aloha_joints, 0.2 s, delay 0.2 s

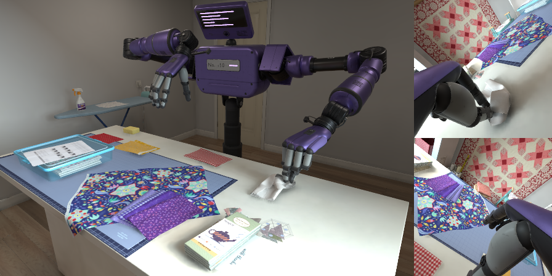R joints 107 12 -84 107 69 -97 92, 661 62 307, 0 0 -100, 100 0 0, 168, tips 26 -18 216, 37 182 218, 7 183 219, -22 184 213, -49 181 180. L joints 32 99 -53 108 116 -15 -30, 661 705 51, 25 -9 -97, -91 33 -26, 0, tips 27 -67 218, 30 -91 220, 11 -76 121, -17 -71 108, -37 -70 98. Torso joints 508. Camera 1711 1101 591, -74 -59 -32, -62 79 -2
[0.561, 1.733, -0.926, 1.884, 2.032, -0.264, -0.521, 0.00, 0.027, -0.067, 0.218, 0.030, -0.091, 0.220, 0.011, -0.076, 0.121, -0.017, -0.071, 0.108, -0.037, -0.070, 0.098, 1.864, 0.212, -1.465, 1.871, 1.204, -1.699, 1.614, 1.00, 0.026, -0.018, 0.216, 0.037, 0.182, 0.218, 0.007, 0.183, 0.219, -0.022, 0.184, 0.213, -0.049, 0.181, 0.180, 0.508]

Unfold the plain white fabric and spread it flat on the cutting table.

[0.562, 1.732, -0.930, 1.882, 2.038, -0.263, -0.528, 0.00, 0.029, -0.101, 0.206, 0.035, -0.058, 0.206, 0.011, -0.076, 0.112, -0.018, -0.072, 0.100, -0.037, -0.072, 0.091, 1.864, 0.213, -1.465, 1.871, 1.204, -1.699, 1.614, 1.00, 0.026, -0.018, 0.216, 0.037, 0.182, 0.218, 0.007, 0.183, 0.219, -0.022, 0.184, 0.213, -0.049, 0.181, 0.180, 0.508]
